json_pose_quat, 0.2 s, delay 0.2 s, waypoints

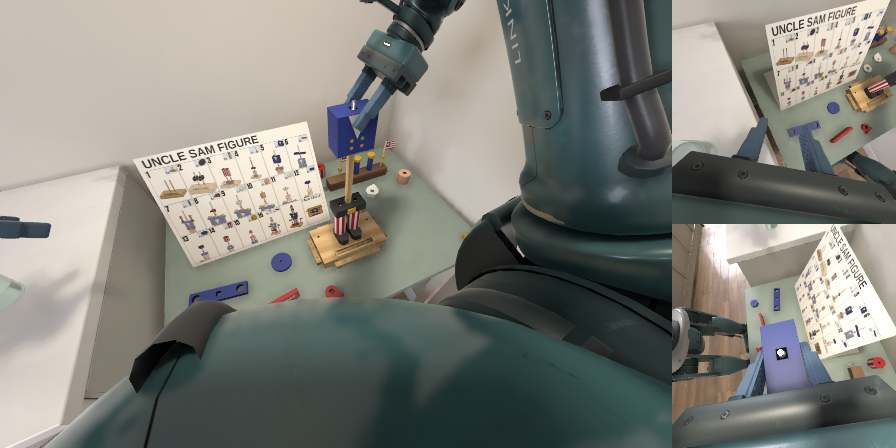R 431 -256 380, 5 64 -77, 100 -7 0, 44. L 466 253 332, 43 -37 -82, -65 -76 0, 45. Base. Head -29 52. Camera 96 -36 574, 54 -30 -78, -48 -88 0
{"right": {"position": [0.431, -0.256, 0.380], "rotation": [0.231, -0.689, -0.640, -0.249], "gripper": 0.044}, "left": {"position": [0.466, 0.253, 0.332], "rotation": [0.102, 0.897, -0.329, 0.279], "gripper": 0.045}, "base": [0.000, 0.000, 0.000], "head": [-0.500, 0.901]}

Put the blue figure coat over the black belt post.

{"right": {"position": [0.432, -0.256, 0.336], "rotation": [0.229, -0.687, -0.641, -0.255], "gripper": 0.034}}
